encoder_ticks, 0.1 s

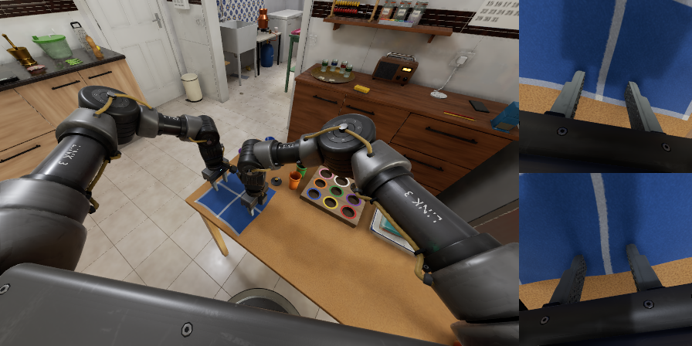R joints 88 -17 -119 72 -63 7 -62, 472 82 14, 0 -1 -100, 89 -45 0, 50. L joints 92 26 -124 83 -57 5 32, 566 258 13, 0 0 -100, -89 45 0, 50. Torso joints 743. Base. Camera 127 12 636, 64 10 -76, 15 -99 0
3050,1854,697,2865,1333,2125,1339,50,3092,2339,637,2997,1401,2109,2413,50,743,0,0,2048

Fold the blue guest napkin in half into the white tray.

3046,1852,693,2858,1336,2125,1335,50,3087,2337,636,2990,1404,2110,2408,50,743,0,0,2048
